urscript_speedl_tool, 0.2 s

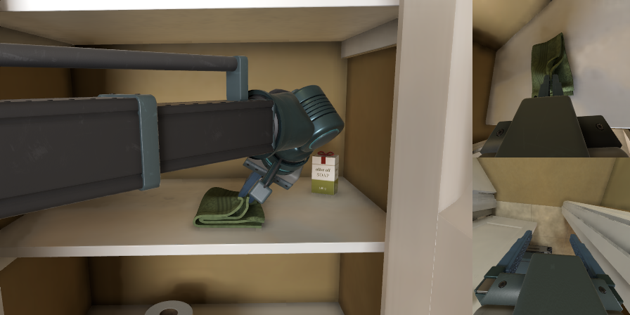R 362 281 -299, 0 100 0, 0 0 -100, 80. L 18 191 663, -32 62 71, 87 50 -4, 5. Camera 1065, 0 18 98, 100 1 0

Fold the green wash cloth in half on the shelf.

speedl(in_tool([0.000, 0.000, 0.000, 0.00, 0.00, 0.00]), a=5) # right
rq_move(0) # right
speedl(in_tool([-0.009, 0.028, 0.016, 0.25, -0.50, 0.22]), a=5) # left
rq_move(255) # left
